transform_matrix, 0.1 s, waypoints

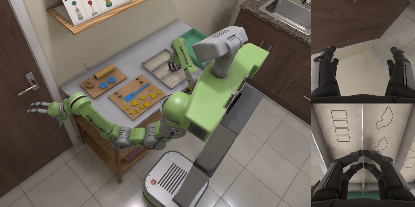R 461 -452 891, 0 0 -100, 99 -11 0, 0, tips 18 -6 146, 18 5 146, -18 5 146, -18 -6 145. L 590 492 1213, 66 38 -65, -58 -29 -76, 126, tips 18 74 147, 18 -74 147, -18 -74 147, -18 74 147. Base. Camera -123 694 2190, 31 -50 -81, -79 -61 8
right matrix: 0.109 0.994 0.003 0.461 0.994 -0.109 -0.003 -0.452 -0.002 0.004 -1.000 0.891; gripper: 0.000; thumb: 0.018 -0.006 0.146; index: 0.018 0.005 0.146; middle: -0.018 0.005 0.146; ring: -0.018 -0.006 0.145
left matrix: 0.479 -0.578 0.661 0.590 -0.877 -0.289 0.383 0.492 -0.030 -0.763 -0.645 1.213; gripper: 0.126; thumb: 0.018 0.074 0.147; index: 0.018 -0.074 0.147; middle: -0.018 -0.074 0.147; ring: -0.018 0.074 0.147
base: 0.000 0.000 0.000

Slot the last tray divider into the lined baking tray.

right matrix: 0.117 0.993 0.001 0.461 0.993 -0.117 -0.002 -0.452 -0.002 0.001 -1.000 0.881; gripper: 0.001; thumb: 0.018 0.015 0.133; index: 0.018 -0.024 0.126; middle: -0.018 -0.025 0.127; ring: -0.018 0.024 0.126
left matrix: 0.468 -0.583 0.664 0.590 -0.883 -0.285 0.372 0.492 -0.028 -0.761 -0.648 1.213
base: 0.001 0.000 0.000
